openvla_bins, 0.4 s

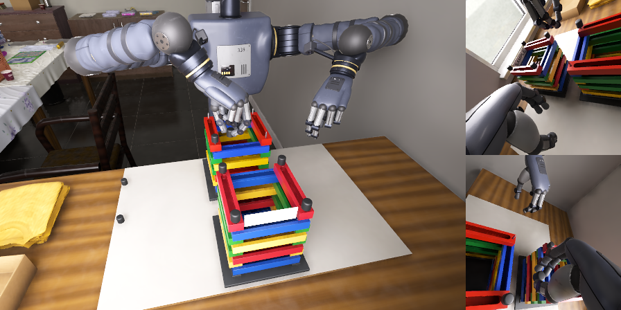R -6 -61 588, 0 80 60, 97 14 -19, 10, tips 14 33 124, 24 57 126, 6 59 125, -10 42 57, -21 40 52. L 220 -70 677, 0 79 61, 57 -50 65, 41, tips 15 -19 124, 24 -74 125, 6 -75 125, -10 -41 66, -21 -39 59. Base. Camera 564, 0 -79 -61

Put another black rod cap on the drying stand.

184 114 164 128 128 128 0 128 128 128 128 128 128 128 128 128 128 129 127 128 129 127 128 128 128 128 128 128 110 128 128 128 128 128 128 128 128 128 128 128 128 128 128 128 128 128 128
